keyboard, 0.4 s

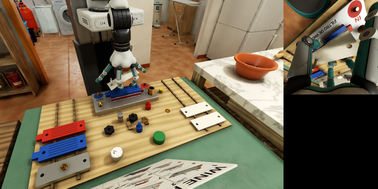R -68 364 536, 1 100 -2, 39 -2 -92, 55, tips 0 -36 146, 113 -37 129, 21 28 147, -21 29 147, -109 -36 133. Base. Camera 481, 2 63 78, 100 -3 0

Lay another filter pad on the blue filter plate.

> a1 r1 w3 i5 q3 l3
